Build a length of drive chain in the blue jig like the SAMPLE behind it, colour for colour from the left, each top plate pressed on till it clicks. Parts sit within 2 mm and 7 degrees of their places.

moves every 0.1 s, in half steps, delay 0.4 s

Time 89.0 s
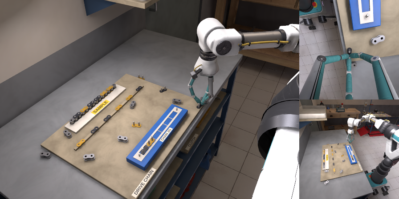C540 R549662443500600500470500595002t500493700i507504700m493503700e640594432

hold
Re505432496
hold
Re501424498
Re498424499
hold
Re496444499
hold
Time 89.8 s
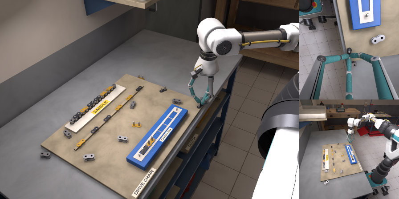C540 R549662443500600500471500596002t500493700i507504700m493504699e640592432

Re499458497
Re499464497
Re498458496
Re498460496
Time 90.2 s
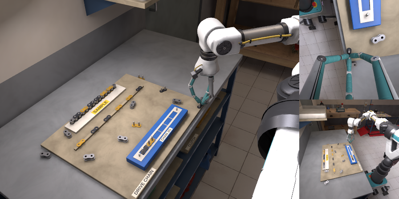C540 R549662443500600500471500596002t500493700i507504700m493504699e640583432

Re496454495
Re495450494
Re493442493
Ri494498498e488438492
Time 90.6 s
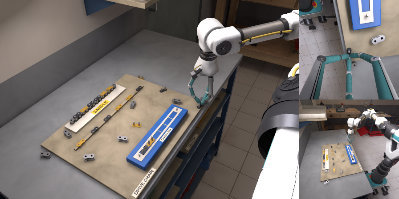C540 R549662443500600500470500596002t500493700i507504700m493504699e639578432

Re484432491
Re481426489
R499498497e475420487
Re469414486
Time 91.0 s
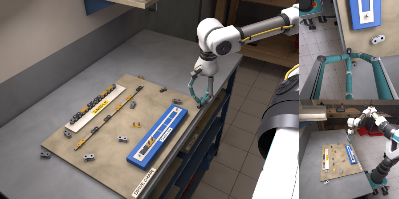C540 R549662443500600500470500596002t500493700i507504700m493504699e638571431

Re460408484
Re455406481
Re449406479
Re441408476
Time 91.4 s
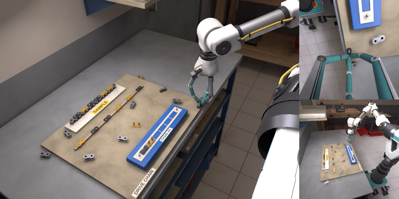C540 R549662443500600500470500596002t500494699i507504700m493504699e635560430

Re435410475
R498494496e438420474
R496482495e460444477
R487466486502498501500e482464480
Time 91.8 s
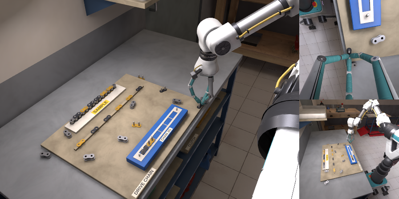C540 R549662443501600500470500596002t500494699i507504700m493504699e628545427

R470446470502496501500e493476483
R449438448500492500500e487482491
R426448427500490500500e463486504
R416466418498490499500e434478508
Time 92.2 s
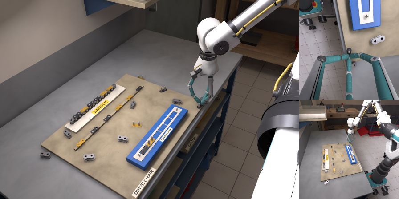C540 R549662443501600500470500595002t500494699i507504700m493504700e618531423

R418482419497492501500e389438482
R421492424499492502500e354410450
R421496424499492502500e355420446
R414498416499490502500e382460474
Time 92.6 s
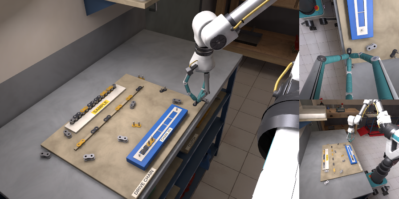C540 R542654437500600501467499594002t500494699i507504700m493504700e615527421

R409500410499490502500e412504512
R405500405497490501500e432536545
R407500409499490502500e441554561
R416498418499490502500e448562564
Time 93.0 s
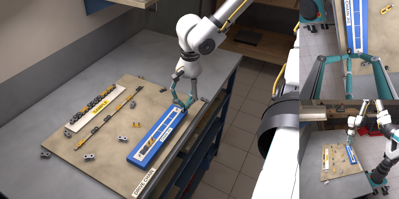C540 R529652425501600501463500593002t500494699i507504700m493504699e594515415

R432500433499492502500e456558557
R456506455499494502500e471550546
R474512475e484542537
R489516488e494536533
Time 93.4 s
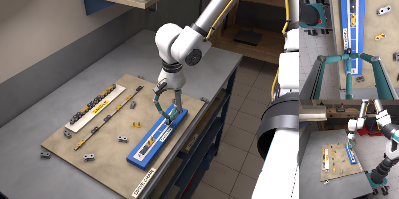C540 R514652410501600501458500591002t500494699i507504700m493504699e580516418

R496514495e501530527
R501510496499500502500
hold
hold
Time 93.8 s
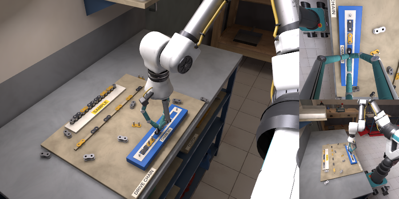C540 R505653402501600501454500589002t500494699i507504700m493504699e573524425

hold
hold
R499498497499506502500e509512511
R501500496499512502500e515518517
